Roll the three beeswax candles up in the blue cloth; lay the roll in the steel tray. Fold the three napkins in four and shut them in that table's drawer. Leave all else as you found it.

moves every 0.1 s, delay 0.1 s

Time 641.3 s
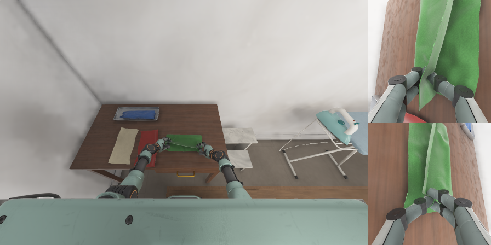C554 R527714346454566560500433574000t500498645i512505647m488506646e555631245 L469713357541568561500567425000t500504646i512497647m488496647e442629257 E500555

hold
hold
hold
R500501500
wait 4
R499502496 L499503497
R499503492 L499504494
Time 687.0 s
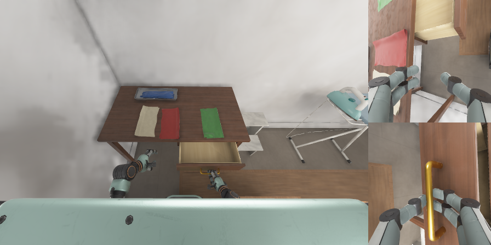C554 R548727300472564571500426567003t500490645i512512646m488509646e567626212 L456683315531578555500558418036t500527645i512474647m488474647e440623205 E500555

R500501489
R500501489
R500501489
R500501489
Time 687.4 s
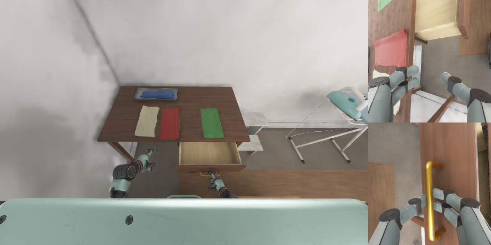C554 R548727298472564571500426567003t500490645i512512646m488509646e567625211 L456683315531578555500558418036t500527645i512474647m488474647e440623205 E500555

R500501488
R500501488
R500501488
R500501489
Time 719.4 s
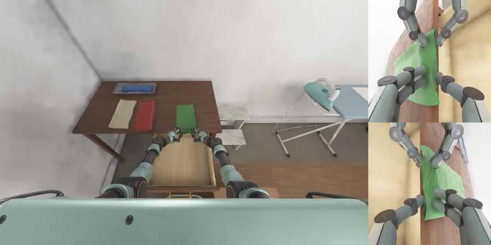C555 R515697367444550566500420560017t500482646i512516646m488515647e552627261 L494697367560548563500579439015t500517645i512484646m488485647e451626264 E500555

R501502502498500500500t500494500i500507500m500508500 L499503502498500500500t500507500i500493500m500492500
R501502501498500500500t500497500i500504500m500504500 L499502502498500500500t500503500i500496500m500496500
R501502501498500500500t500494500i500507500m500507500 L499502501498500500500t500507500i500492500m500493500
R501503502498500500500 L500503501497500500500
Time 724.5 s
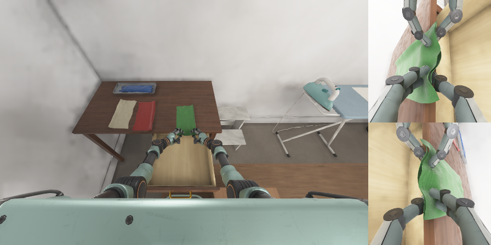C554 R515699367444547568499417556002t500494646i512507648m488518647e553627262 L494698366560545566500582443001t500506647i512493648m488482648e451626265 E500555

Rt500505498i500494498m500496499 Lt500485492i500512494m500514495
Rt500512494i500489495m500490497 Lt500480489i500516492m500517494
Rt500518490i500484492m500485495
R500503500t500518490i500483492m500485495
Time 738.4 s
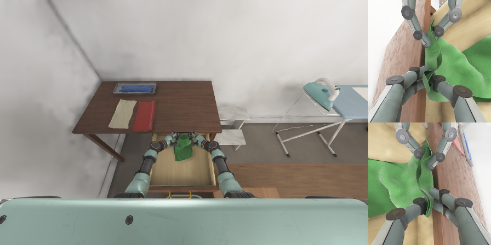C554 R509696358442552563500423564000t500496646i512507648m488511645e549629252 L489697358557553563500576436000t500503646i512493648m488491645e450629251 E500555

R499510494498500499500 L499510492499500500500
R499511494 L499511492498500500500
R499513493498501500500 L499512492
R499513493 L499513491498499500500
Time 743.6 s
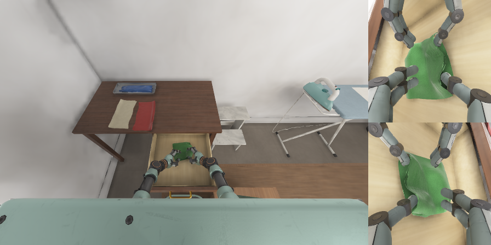C554 R509718333445564555500435576038t500472645i512527646m488527647e548630241 L489718329554563555500566425038t500528645i512473647m488473647e451630237 E500555

R500494488 L500494487
R500491489 L500491488
R500486490 L500486490
R500483491 L500483492
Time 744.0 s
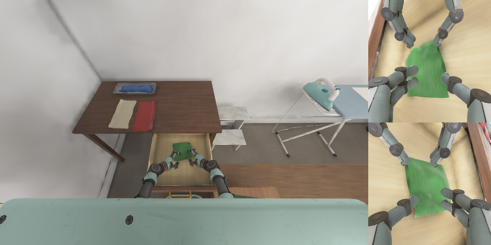C554 R509713329446564555500435576038t500472645i512527646m488527647e547630233 L489714325554564555500566425038t500528645i512473647m488473647e452629229 E500555

R502483494499500500500 L498482494499500500500
R506485496498501499500 L495484497498500500500
R510485498498501499500 L491485498497500500500
R512487498498501499500 L488486499497500499500
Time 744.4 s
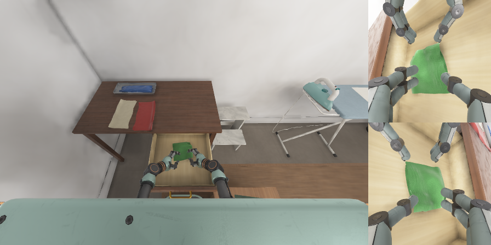C554 R511705327447565554500436577038t500472645i512527646m488527647e546629227 L486706323554565554500564423038t500528645i512473647m488473647e452628223 E500555

R511489499498501499500 L488488499
R509491499 L490491499499500500500
R506495499 L495496499
L499499499
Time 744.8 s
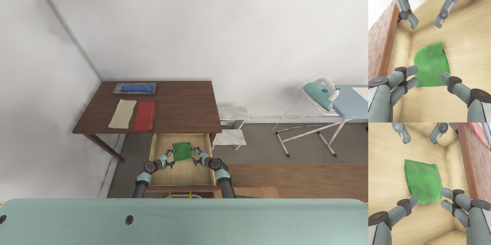C554 R516701327448567553500438578038t500472645i512527646m488527647e548629224 L483701323554566552500562421038t500528645i512473647m488473647e450628221 E500555

hold
hold
R498502502498500500500 L498495504t500504500i500496500m500496500
R496503505497500500500 L496489508501500500500t500513500i500487500m500487500
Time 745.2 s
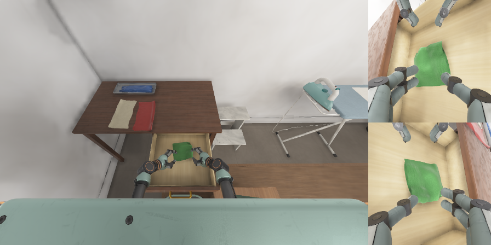C554 R515702327448568552500440580038t500472645i512527646m488527647e548629225 L482699324554566553500562422042t500530645i512471647m488471647e449628222 E500555

R496504507497499500500 L495486511t500513500i500487500m500487500
R495505508497499501500 L494483513501500500500
R495506509496499501500 L493480516502500500500
R494506510496500501500 L492480516502500500500
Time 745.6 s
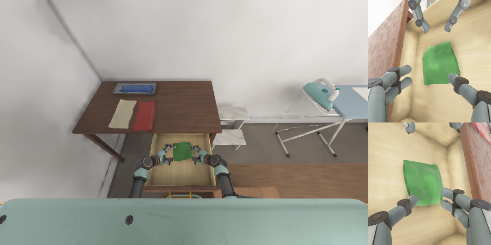C554 R513703331446570547500444583038t500472645i512527646m488527647e547630231 L479691330554565554500564423064t500541645i512460647m488460647e448629223 E500555

R493508511496500501500 L492480517502500500500
R493509510495499501500 L492480518502500500500
R493510510494499501500 L491481519502500500500
R493512511495499501500 L491483519502500500500
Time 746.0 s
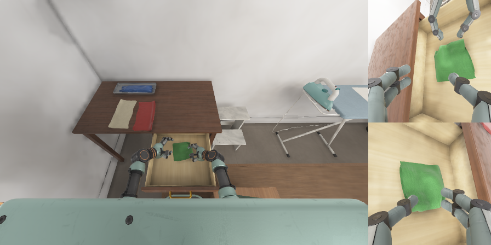C554 R510707336445573541500451587038t500472645i512527646m488527647e547630240 L475683339554564555500566425064t500541645i512460647m488460647e445630228 E500555

R493514511495499502500 L492485519502500500500
R494515511495499502500 L492487519502500501500
R494515511495500501500 L492489518502499501500
R494515510495500501500 L492491516502500500500
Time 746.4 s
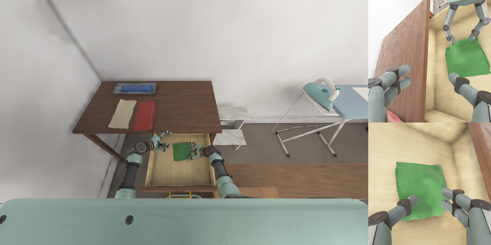C554 R507713340443574536500456590038t500472645i512527646m488527647e547629252 L472677346553563557500567426064t500541645i512460647m488460647e441631234 E500555

R494514508496499501500 L493493515502500500500
R496513507497499501500 L494494514
R496512506497499500500 L495496511501500500500
R497510505497500500500 L496497509502500500500
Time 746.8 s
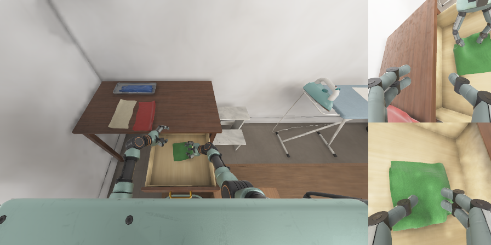C554 R505718343442575531499462592038t500472645i512527646m488527647e548626264 L469674352553561558500569427064t500541645i512460647m488460647e439631239 E500555

R498506503 L497498504
hold
hold
L501501499
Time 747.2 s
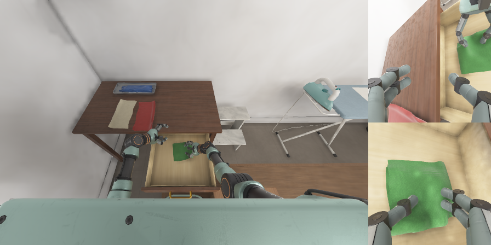C554 R504720344442575530500463593038t500472645i512527646m488527647e548625267 L469674353553561559500570428064t500541645i512460647m488460647e438631240 E500555

hold
R500502500
R500503500
R500503500
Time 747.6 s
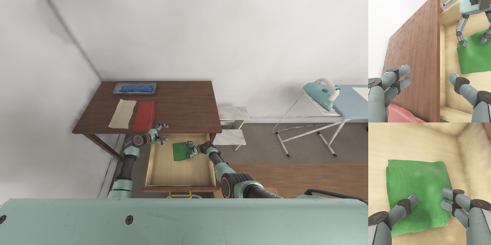C554 R504720344442575530500463593038t500472645i512527646m488527647e548624267 L469674354553561559500570428064t500541645i512460647m488460647e438631240 E500555

R501503500
R500503499
R500503500
R500503500
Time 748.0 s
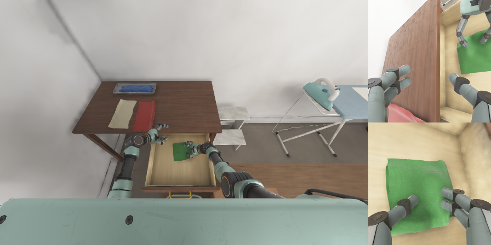C554 R504721344442575530500463593038t500472645i512527646m488527647e548624268 L469674354553561559500570428064t500541645i512460647m488460647e438631240 E500555

R500503500
R500503500
R500503500
R500504500
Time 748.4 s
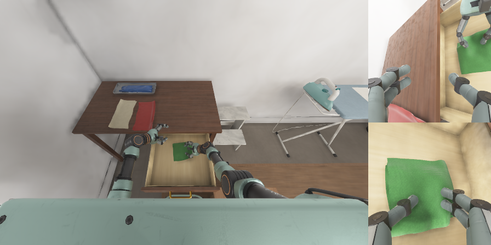C554 R504721344442575530500463593038t500472645i512527646m488527647e548624270 L469674354553561559500570428064t500541645i512460647m488460647e438631240 E500555

hold
R500503500
R501504499
hold
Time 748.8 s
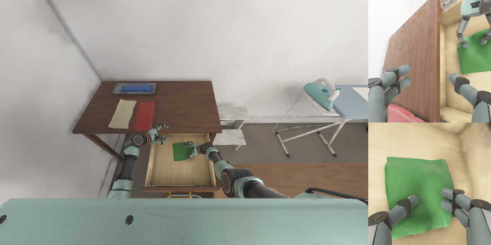C554 R504722344442576530500463593038t500472645i512527646m488527647e548623271 L469674354553561559500570428064t500541645i512460647m488460647e438631240 E500555

R500501500
hold
hold
R500502500
R500503500
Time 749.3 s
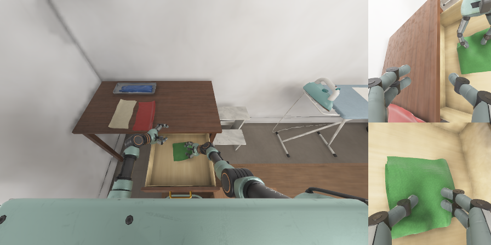C554 R504722344442575530500463593038t500472645i512527646m488527647e548623271 L469674354553561559500570428064t500541645i512460647m488460647e438631240 E500555

R500504500
R500505500
R500505500
R500505500
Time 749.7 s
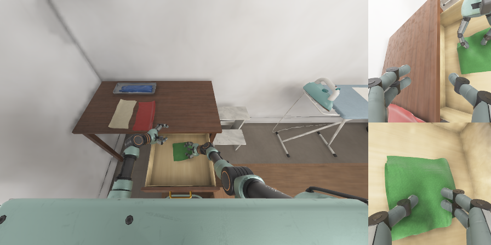C554 R504723344442575530500463593038t500472645i512527646m488527647e548622274 L469674354553561559500570428064t500541645i512460647m488460647e438631240 E500555

R500504500
R500504500
hold
R500504500
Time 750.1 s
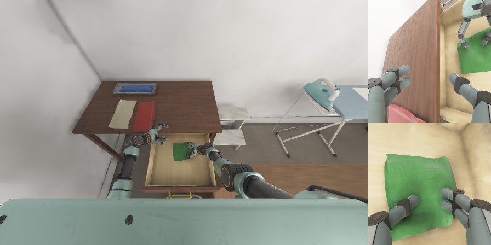C554 R504724344442575530500463593038t500472645i512527646m488527647e548621276 L469674354553561559500570428064t500541645i512460647m488460647e438631240 E500555

hold
Rt500499501
Rt500498501
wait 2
R501503499
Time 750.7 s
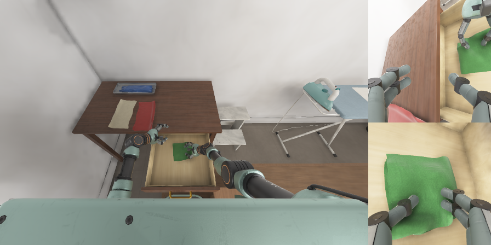C554 R504724344442575530500463593037t500473645i512527646m488527647e549620278 L469674354553561559500570428064t500541645i512460647m488460647e438631240 E500555

R502503497500500499500t500497501
R503504495499501499500
R504504493499501499500
R506504491499501498500
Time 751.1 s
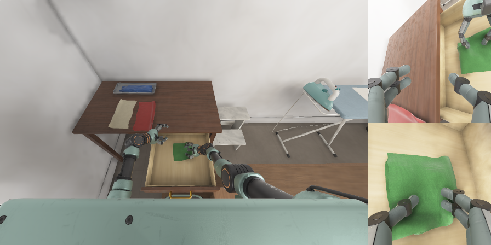C554 R505725343443576530500464593037t500473645i512527646m488527647e549622272 L469674354553561559500570428064t500541645i512460647m488460647e438631240 E500555

R506504490499501498500t500496501
R506505489498501498500
R507505489498501497500t500495501
R507505488498501497500t500494501
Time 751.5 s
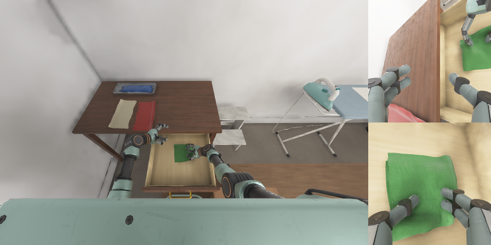C554 R507725340445578529501466594036t500474645i512527646m488527647e549625265 L469674354553561559500570428064t500541645i512460647m488460647e438631240 E500555

R507505487498502497500
R508505486498502497500t500493501
R508504485498501497500t500492501
R509505485498501497500t500492502
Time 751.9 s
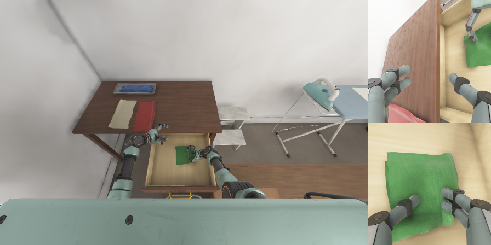C554 R510725335449581528502469595036t500474645i512527646m488527647e549628258 L469674354553561559500570428064t500541645i512460647m488460647e438631240 E500555

R509505485498502497500t500492502
R510505485497502497500
R510505484497502497500t500492502
R510504483498502496500
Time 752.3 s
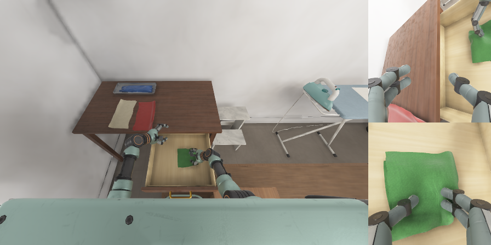C554 R515725330453585526504473596038t500472645i512527646m488527647e549629251 L469674354553561559500570428064t500541645i512460647m488460647e438631240 E500555

R509504483498501496500t500492501
R509504484497501497500t500492501
R510504484497502497500
R510504484498502496500t500494501
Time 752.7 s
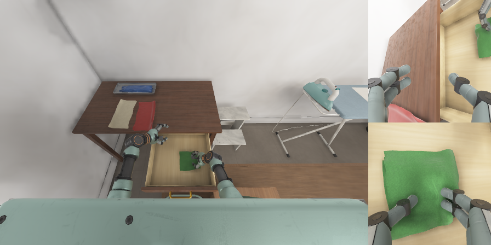C554 R518725325458587524505476597040t500470646i512527646m488527647e549630244 L469674354553561559500570428064t500541645i512460647m488460647e438631240 E500555

R509503484498502496500t500495501
R509503484498502497500t500496501
R509503485498502497500
R509502485498501497500t500498501
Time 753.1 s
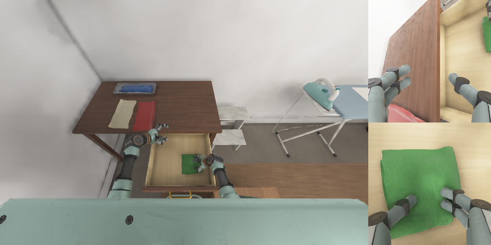C554 R522725318463590522507479597041t500468646i512527646m488527647e549630238 L469674354553561559500570428064t500541645i512460647m488460647e438631240 E500555

R508502486498501497500
R508502487498502497500t500499500
R507502487498502497500t500499500
R507502488498502497500t500501500
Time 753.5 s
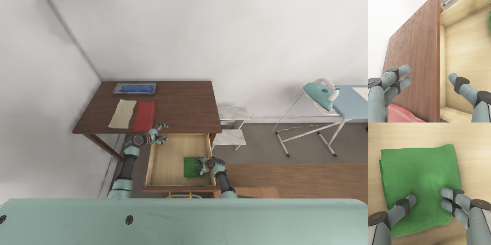C554 R525725313467592520508481598041t500468646i512527646m488527647e549630233 L469674354553561559500570428064t500541645i512460647m488460647e438631240 E500555

R507501489498501497500
R507501490498501498500t500501500
R506502491498501498500t500501500
R505501491499501498500t500502499
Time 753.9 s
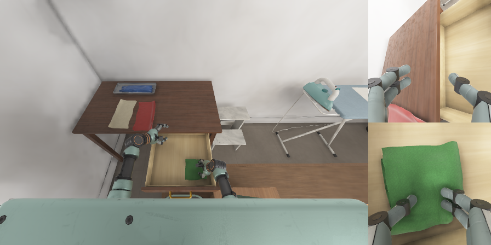C554 R528725309471594518510484598040t500469646i512527646m488527647e549630230 L469674354553561559500570428064t500541645i512460647m488460647e438631240 E500555

R504501492499502498500
R504501493
R504502494499501499500
R503502496
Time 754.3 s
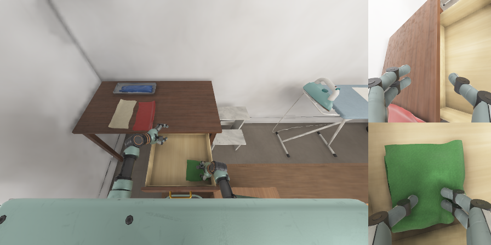C554 R531725305474595517512486598038t500471645i512527646m488527647e549629228 L469674354553561559500570428064t500541645i512460647m488460647e438631240 E500555

R502502498
hold
hold
hold
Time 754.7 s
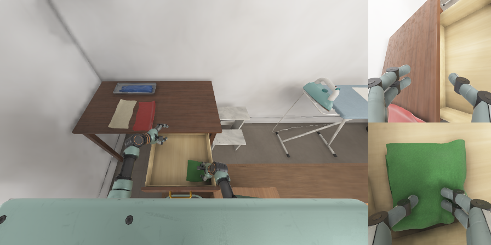C554 R531726305474595517512486598038t500472645i512527646m488527647e550629227 L469674354553561559500570428064t500541645i512460647m488460647e438631240 E500555

R500496500
R500490500
R500487500
R500486500
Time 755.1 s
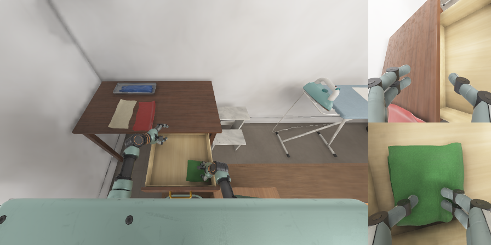C554 R531721305474595517512486598038t500472645i512527646m488527647e549629226 L469674354553561559500570428064t500541645i512460647m488460647e438631240 E500555

R499485501
R499484501t500496500i500505500m500505500
R500483501503498501500t500494500i500506500m500506500
R501482502506496503500
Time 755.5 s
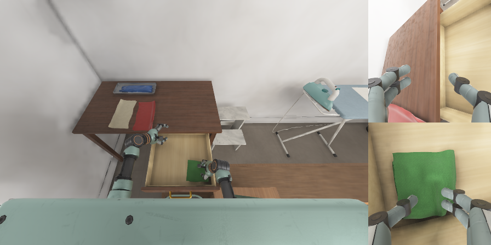C554 R531713306472594519510483598046t500468645i512531647m488531647e548628222 L469674354553561559500570428064t500541645i512460647m488460647e438631240 E500555

R501482504508495504500
R500480505508495504500
R499480506507496503500
R500480506506496503500
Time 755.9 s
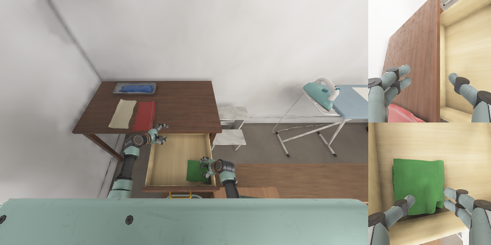C554 R530705309467590527505474596050t500466645i512533646m488533647e550628218 L469674354553561559500570428064t500541645i512460647m488460647e438631240 E500555

R500480508506496503500
R500482509506496503500
R500483509506496503500
R500484510506497503500t500496500i500505500m500505500
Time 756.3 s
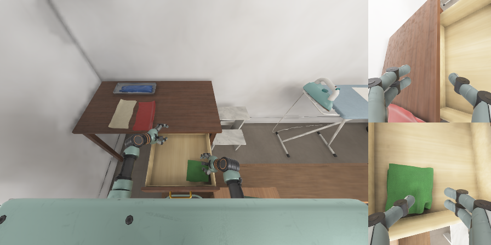C554 R530695313460586533500464593050t500466645i512533646m488533647e553628217 L469674354553561559500570428064t500541645i512460647m488460647e438631240 E500555

R500486512505498502500t500491500i500509500m500509500
R500486514505498502500
R500487517506499502500
R500487520506499502500
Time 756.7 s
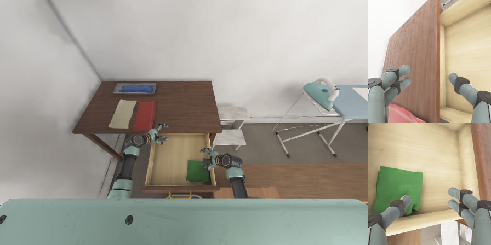C554 R530689320457581539499457590066t500458645i512541646m488541647e555628219 L469674354553561559500570428064t500541645i512460647m488460647e438631240 E500555

R500488522505499502500
R501488524505499502500
R501488525506499502500
R500489526506499501500
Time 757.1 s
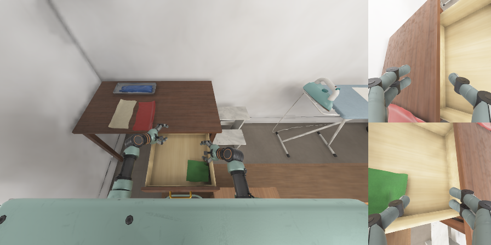C554 R530683330454577544499450587067t500457645i512541646m488541647e557630226 L469674354553561559500570428064t500541645i512460647m488460647e438631240 E500555

R500490526505499501500
R500489526505499502500
R500490526504500502500
R500491525504500501500
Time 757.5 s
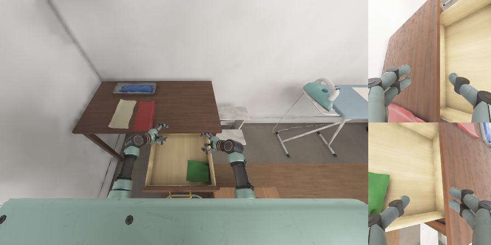C554 R530679342452573549499444583067t500457645i512541646m488541647e558631235 L469674354553561559500570428064t500541645i512460647m488460647e438631240 E500555

R500492522504499501500
R500493520504499501500
R500493518504500501500
R500494514503500501500
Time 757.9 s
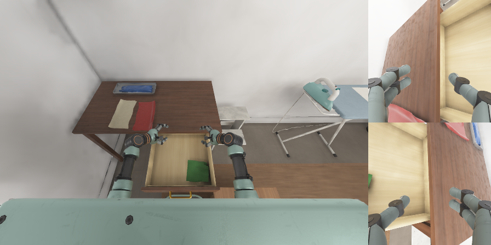C554 R530675353450569553499439579067t500457645i512541646m488541647e559631242 L469674354553561559500570428064t500541645i512460647m488460647e438631240 E500555

R500497507
hold
hold
hold
hold
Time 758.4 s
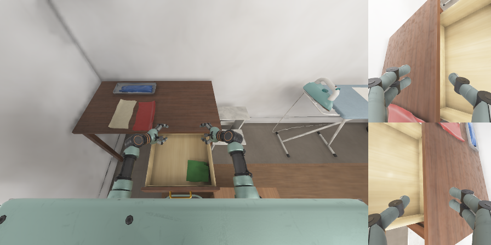C554 R530674354450569553499439579067t500457645i512541646m488541647e559631243 L469674354553561559500570428064t500541645i512460647m488460647e438631240 E500555

hold
B500506500
B500517500
B500529500
B500540500
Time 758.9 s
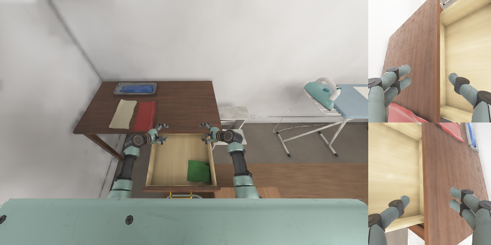C554 R529674354450568553500439579067t500457645i512541646m488541647e555631243 L467674354553561559500570428064t500541645i512460647m488460647e433631240 E500555

B500549500
B500557500
B500562500
B500564499
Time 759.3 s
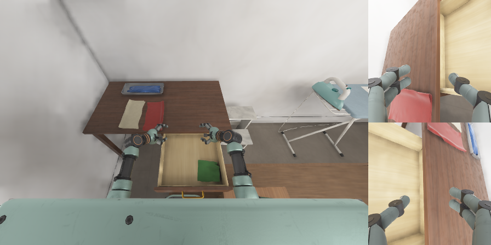C554 R531674354451569553499439579067t500457645i512541646m488541647e563630244 L470674354553561559501570428064t500541645i512460647m488460647e441630241 E500555

B500564500
B500560500
B500555499
B500550499
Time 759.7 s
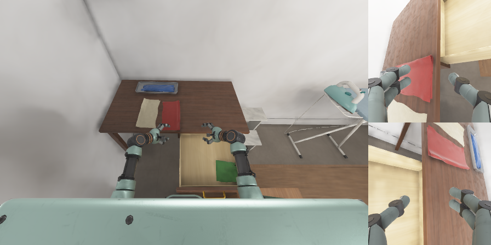C554 R537673354451569553500439579067t500457645i512541646m488541647e567630243 L475673354553561559500570428064t500541645i512460647m488460647e446630240 E500555

B500542500
B500533501
R501501500 B500523500
B500510500
